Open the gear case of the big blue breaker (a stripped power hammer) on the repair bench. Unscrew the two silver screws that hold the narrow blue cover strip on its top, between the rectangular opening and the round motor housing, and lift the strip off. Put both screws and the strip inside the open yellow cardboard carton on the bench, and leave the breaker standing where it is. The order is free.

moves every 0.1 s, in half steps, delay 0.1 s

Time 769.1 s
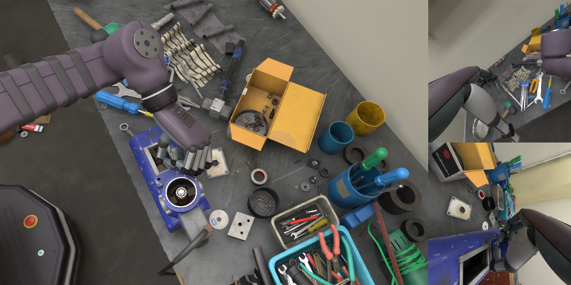C565 R493646299486582444595495469005t516523622i517551624m507535580r491532570l478532562e405589274 L428589372500600500413500451114t515524637i521391641m504391640r487390636l472389618e317557338

Rt501506498i501494496m500500497r500500497l500500498
Rt501509497i502491494m500500496r500500496l500500497
R495504501500494500500t501507498m500500496
R494502503499474502500t501506499i502491496m500500496r500501496l500501497
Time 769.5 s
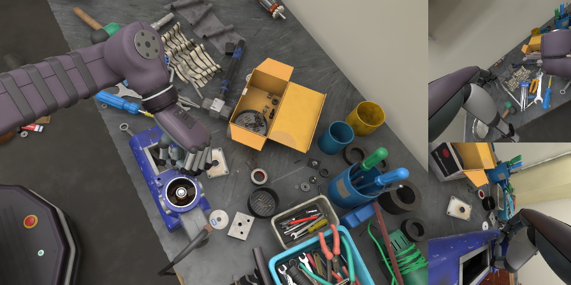C565 R493647298485582444595495469000t516529620i518549621m507535576r491533566l478532560e406590274 L428589372500600500413500451114t515524637i521391641m504391640r487390636l472389618e317557338

R494502503499452502500t501506499i502491496m500500496l500501497
R494502503499438502500i501490496m500500496r500501497l500501497
R492504502500432500500t500505498m500500496r500501497l500501497
R492504502500430500500m500500496r500501497l500501497
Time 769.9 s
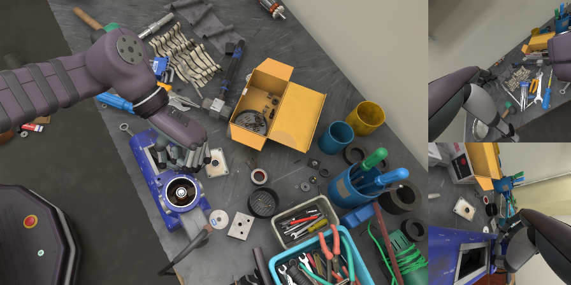C565 R494646298499581442600496493000t517531621i518549622m507535571r491534563l478533556e402582269 L428589372500600500413500451114t515524637i521391641m504391640r487390636l472389618e317557338

R491504499502430501500
R491504499501430503500m500501497r500501497l499501498
R491504499501430503500
R492504498499430502500
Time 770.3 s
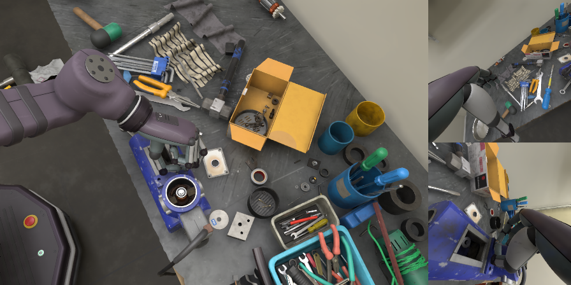C565 R494646299523581446594496535000t517531620i517549623m507536566r491535558l477535553e396569255 L428589372500600500413500451114t515524637i521391641m504391640r487390636l472389618e317557338

R492506498500430500500i502489494m500501499r500501499l500501499
R492506498500430500500
R492506498502438501500t500502499i502493497
R492506498501458503500t500501500i500499500m500499500r500499500l500499501
